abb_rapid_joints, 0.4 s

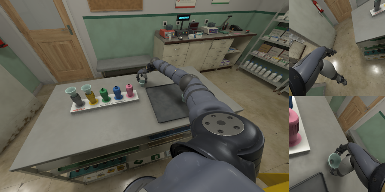R joints 62 52 -56 47 88 -53 -31, 666 -502 53, 0 0 -100, 97 25 0, 54, tips 15 11 125, 24 80 126, 6 79 126, -10 40 66, -21 39 60. L joints -29 68 73 118 85 -98 7, 349 505 295, 0 0 -100, -100 0 0, 96, tips 15 12 123, 21 -106 124, 4 -106 125, -13 -107 122, -28 -104 102. Torso joints 725. Base. Head -41 45. Camera 112 -53 579, 54 -46 -70, -65 -76 0
T_ROB_R: MoveAbsJ [62.3,51.7,-56.3,46.5,88.3,-53.4,-30.8], vmax, fine, tool0;
T_ROB_R: g_MoveTo 53.8;
T_ROB_R: Set_thumb [15.0,10.6,124.6];
T_ROB_R: Set_index [23.9,79.6,125.5];
T_ROB_R: Set_middle [5.8,79.2,125.8];
T_ROB_R: Set_ring [-10.0,40.3,65.9];
T_ROB_R: Set_little [-21.5,38.9,59.8];
T_ROB_L: MoveAbsJ [-29.4,68.4,72.6,117.8,84.6,-98.1,7.1], vmax, fine, tool0;
T_ROB_L: g_MoveTo 96.0;
T_ROB_L: Set_thumb [15.0,12.0,123.1];
T_ROB_L: Set_index [21.1,-105.7,124.2];
T_ROB_L: Set_middle [4.0,-106.2,125.3];
T_ROB_L: Set_ring [-12.6,-106.9,121.5];
T_ROB_L: Set_little [-28.2,-104.4,102.2];
Set_torso [725.2];
Set_base [0.0,0.0,0.0];
Set_head [-40.6,44.7];

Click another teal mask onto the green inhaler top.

T_ROB_R: MoveAbsJ [63.7,53.9,-57.5,54.0,84.4,-54.6,-21.6], vmax, fine, tool0;
T_ROB_R: g_MoveTo 37.8;
T_ROB_R: Set_thumb [15.0,16.9,124.6];
T_ROB_R: Set_index [23.1,76.7,125.6];
T_ROB_R: Set_middle [5.8,74.7,124.9];
T_ROB_R: Set_ring [-10.0,40.3,63.9];
T_ROB_R: Set_little [-21.5,39.9,57.8];
T_ROB_L: MoveAbsJ [-29.4,68.3,72.6,117.7,84.7,-98.1,7.0], vmax, fine, tool0;
